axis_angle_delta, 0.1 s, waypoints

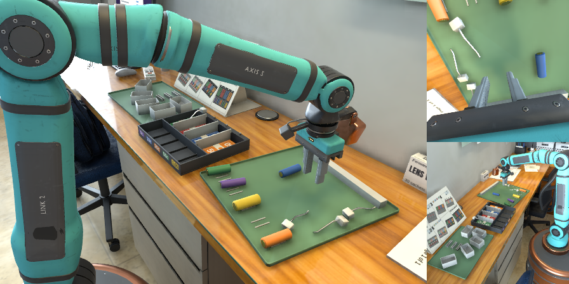R 683 -65 88, 4 2 -100, -4 100 2, 35. Camera 198 -577 561, 34 80 -50, 92 -39 0

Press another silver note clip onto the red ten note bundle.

position: 0.9 -4.9 -0.5; rotation: -0.94 -0.22 0.25 0.6
